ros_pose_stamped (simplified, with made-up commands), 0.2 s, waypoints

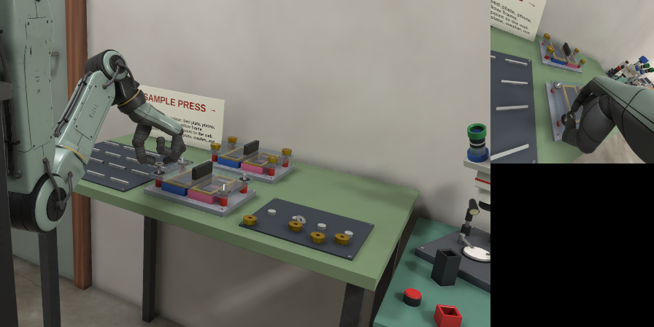R 464 -43 64, 0 -2 -100, 65 -76 1, 8, tips 22 36 129, 24 72 131, 8 53 78, -13 51 69. Camera -491 -542 431, 91 27 -31, 31 -95 8
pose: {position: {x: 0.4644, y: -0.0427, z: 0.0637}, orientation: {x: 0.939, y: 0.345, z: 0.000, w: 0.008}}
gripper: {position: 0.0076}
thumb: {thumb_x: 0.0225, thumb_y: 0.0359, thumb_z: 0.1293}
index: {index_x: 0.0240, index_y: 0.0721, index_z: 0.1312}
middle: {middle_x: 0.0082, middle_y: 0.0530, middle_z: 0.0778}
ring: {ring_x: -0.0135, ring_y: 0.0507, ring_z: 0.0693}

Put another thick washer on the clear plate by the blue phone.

pose: {position: {x: 0.4647, y: -0.0436, z: 0.0587}, orientation: {x: 0.939, y: 0.345, z: 0.000, w: 0.008}}
gripper: {position: 0.0000}
thumb: {thumb_x: 0.0224, thumb_y: 0.0407, thumb_z: 0.1268}
index: {index_x: 0.0249, index_y: 0.0673, index_z: 0.1290}
middle: {middle_x: 0.0082, middle_y: 0.0532, middle_z: 0.0784}
ring: {ring_x: -0.0135, ring_y: 0.0507, ring_z: 0.0692}
